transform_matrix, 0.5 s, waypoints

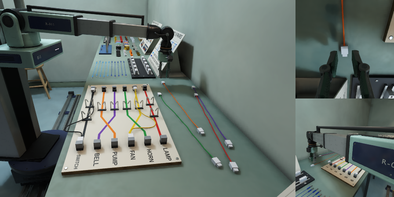R 825 -12 57, 0 0 -100, -97 -25 0, 28. Camera 760 -1053 415, -2 90 -44, 100 4 4
matrix: 0.248 -0.969 0.004 0.825 -0.969 -0.248 0.001 -0.012 0.000 -0.004 -1.000 0.057; gripper: 0.028

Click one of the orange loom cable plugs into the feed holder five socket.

matrix: 0.248 -0.969 0.004 0.827 -0.969 -0.248 0.002 -0.013 -0.001 -0.004 -1.000 0.017
